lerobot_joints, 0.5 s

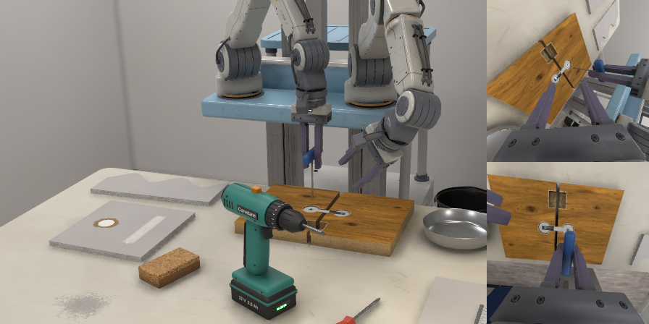R joints -45 33 99 -1 47 -134, 597 133 137, 1 -1 -100, 0 -100 1, 17. L joints 24 49 82 25 88 117, 664 244 149, -36 -61 -71, -35 -61 71, 50. Torso joints 746. Camera 1993 623 679, -85 -40 -34, -41 91 -5
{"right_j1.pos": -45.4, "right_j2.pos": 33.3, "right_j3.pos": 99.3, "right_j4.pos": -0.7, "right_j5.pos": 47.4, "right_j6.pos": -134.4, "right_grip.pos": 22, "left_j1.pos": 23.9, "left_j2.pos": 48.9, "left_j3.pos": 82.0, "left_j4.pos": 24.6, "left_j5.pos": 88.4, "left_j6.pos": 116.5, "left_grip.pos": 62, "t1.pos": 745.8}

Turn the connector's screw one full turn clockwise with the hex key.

{"right_j1.pos": -44.7, "right_j2.pos": 34.9, "right_j3.pos": 98.4, "right_j4.pos": -0.6, "right_j5.pos": 46.6, "right_j6.pos": -135.0, "right_grip.pos": 0, "left_j1.pos": 23.8, "left_j2.pos": 48.9, "left_j3.pos": 82.1, "left_j4.pos": 24.5, "left_j5.pos": 88.2, "left_j6.pos": 116.5, "left_grip.pos": 62, "t1.pos": 745.8}
